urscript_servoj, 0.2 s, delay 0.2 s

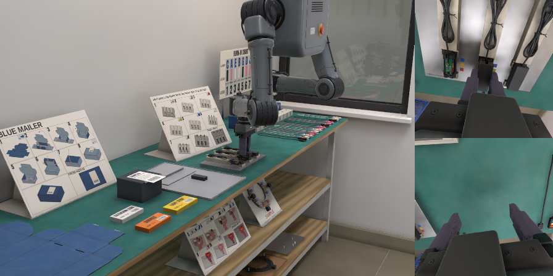R joints -30 -8 14 125 -3 -95 -13, 250 -300 911, 0 0 -100, 0 -100 0, 94. L joints -13 14 -45 109 -42 -90 88, 181 20 857, 0 0 -100, -1 -100 0, 23. Torso joints 587. Base. Camera -738 2018 1476, 47 -85 -25, -87 -48 1
servoj([-0.5165, -0.1416, 0.2361, 2.1849, -0.0505, -1.6513, -0.2243]) # right
rq_move(0) # right
servoj([-0.2289, 0.2380, -0.7864, 1.8957, -0.7343, -1.5653, 1.5371]) # left
rq_move(192) # left
set_torso([0.587])
set_base([0.000, 0.000, 0.0000])

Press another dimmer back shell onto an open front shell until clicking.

servoj([-0.2014, 0.2573, -0.8166, 1.8657, -0.7211, -1.5310, 1.5557]) # left
rq_move(255) # left
set_base([0.000, 0.000, 0.0001])
